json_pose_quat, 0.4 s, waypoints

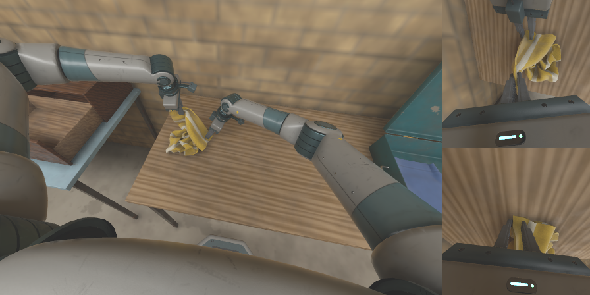R 671 175 23, 7 43 -90, -98 17 0, 28. L 657 292 179, 34 6 -94, -93 -16 -35, 7. Base. Head 10 55. Camera 128 15 707, 56 10 -82, 17 -98 0
{"right": {"position": [0.671, 0.175, 0.023], "rotation": [0.169, -0.626, 0.748, 0.143], "gripper": 0.028}, "left": {"position": [0.657, 0.292, 0.179], "rotation": [0.136, -0.753, 0.635, -0.111], "gripper": 0.007}, "base": [0.000, 0.000, 0.000], "head": [0.175, 0.960]}

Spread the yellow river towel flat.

{"right": {"position": [0.675, 0.172, 0.020], "rotation": [0.166, -0.627, 0.748, 0.140], "gripper": 0.017}, "left": {"position": [0.657, 0.292, 0.180], "rotation": [0.135, -0.753, 0.635, -0.111], "gripper": 0.006}}
